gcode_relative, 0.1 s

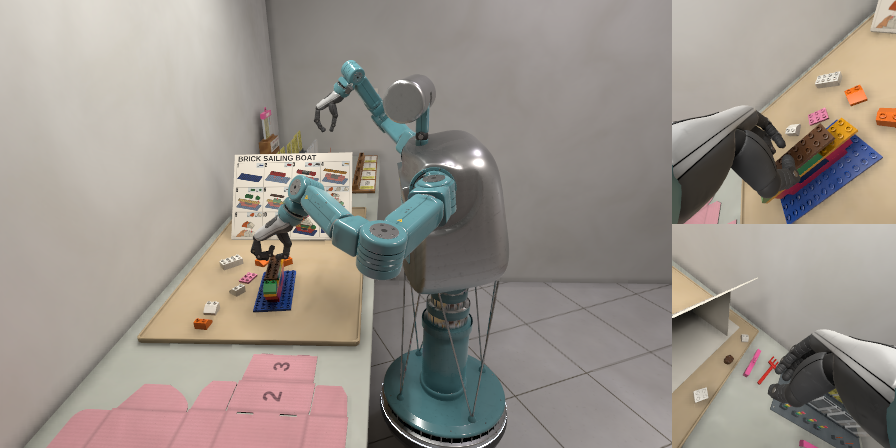R 426 -349 325, 0 0 -100, 99 -14 0, 16, tips 15 31 124, 21 63 125, 4 62 125. L 515 293 100, 0 0 -100, -99 -10 0, 6, tips 18 -32 107, 18 -62 108, 6 -43 73. Base. Camera 241 1240 617, 10 -91 -40, -100 -9 -5

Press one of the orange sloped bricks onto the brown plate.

T2 G91 G1 X0.0 Y0.0 Z0.0 A0.0 B0.0 C0.0 S6.9
T2 M100 (index) 0.1 1.3 0.0
